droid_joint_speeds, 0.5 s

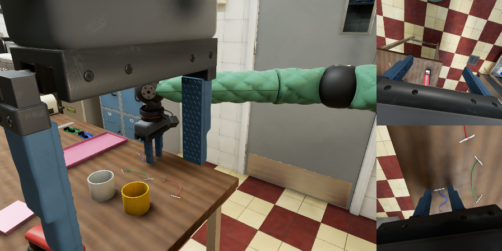R joints 82 28 -83 67 82 -89 30, 987 -187 841, 0 0 -100, -14 99 0, 36. L joints 86 48 -60 123 102 -114 76, 611 194 1109, 0 0 -100, 0 100 0, 110. Torso joints 577. Camera 495 298 1210, 56 -74 -37, -80 -60 -1

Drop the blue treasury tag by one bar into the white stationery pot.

[-0.02, -0.01, 0.00, -0.01, -0.01, 0.02, 0.00, 0.67, 0.00, 0.00, 0.00, 0.00, 0.00, 0.00, 0.00, 0.00, 0.000]
